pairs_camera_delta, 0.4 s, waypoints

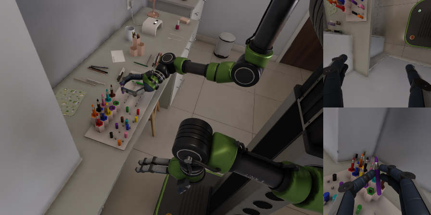R -165 -92 886, -97 20 -12, -23 -94 25, 7, tips 0 -11 145, 12 13 147, -12 12 147. L 0 209 592, -54 44 72, 79 57 24, 126, tips 0 75 145, 12 -74 147, -12 -74 147. Base. Camera 785, 11 -66 -75

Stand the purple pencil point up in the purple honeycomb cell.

R: position x=-37 y=+22 z=-19 rotation rx=-26.5 ry=+10.1 rz=+18.9 grip=-7 thumb thumb_x=+0 thumb_y=+11 thumb_z=-4 index index_x=+0 index_y=-9 index_z=-4 middle middle_x=+0 middle_y=-9 middle_z=-4 | L: position x=+0 y=+0 z=+0 rotation rx=+0.0 ry=+0.1 rz=+0.0
